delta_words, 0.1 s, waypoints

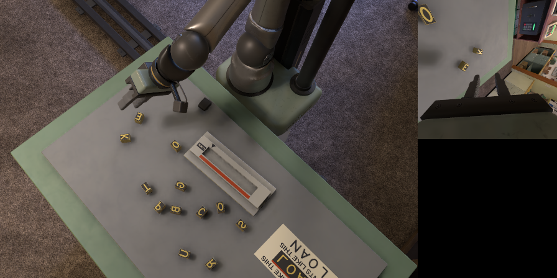R -189 766 396, -67 72 -16, -60 -66 -45, 34. Base. Camera 1747, 0 93 37, 100 0 0

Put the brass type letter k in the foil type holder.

R left 10 down 6 near 14 tipnear 19 ccw 1 tipright 14
